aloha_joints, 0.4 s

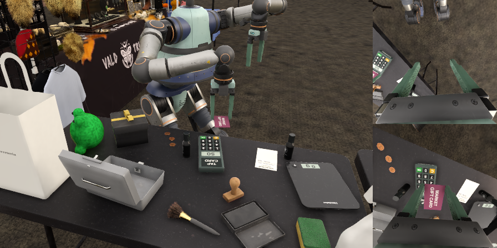R joints 68 51 -61 98 78 -103 90, 461 -277 139, 2 1 -100, 74 67 1, 53. L joints 108 22 -88 101 -72 95 -100, 385 47 259, 0 0 -100, 0 100 0, 80. Torso joints 252. Camera 1018 -1052 645, -60 63 -50, 72 69 0
[1.886, 0.382, -1.541, 1.759, -1.254, 1.657, -1.745, 1.00, 1.193, 0.889, -1.057, 1.711, 1.355, -1.796, 1.566, 0.67, 0.252]

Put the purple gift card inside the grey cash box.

[1.887, 0.382, -1.541, 1.759, -1.254, 1.658, -1.745, 1.00, 1.204, 1.154, -1.048, 1.716, 1.443, -1.768, 1.096, 0.64, 0.251]
